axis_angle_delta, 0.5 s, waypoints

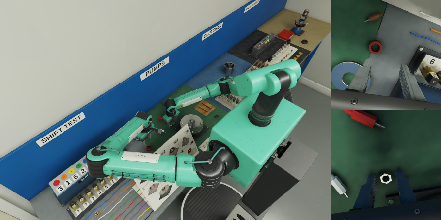R 584 -60 12, 0 0 -100, -1 -100 0, 32. L 526 200 159, 0 1 -100, -22 98 1, 45. Base. Camera -68 572 1273, 47 -42 -77, -69 -73 -2

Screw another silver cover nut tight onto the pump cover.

right position: 0.0 0.0 0.6; rotation: -0.81 0.52 -0.27 0.1; gripper: 0.0
left position: -0.1 -0.1 0.0
base: 0.0 0.0 0.0
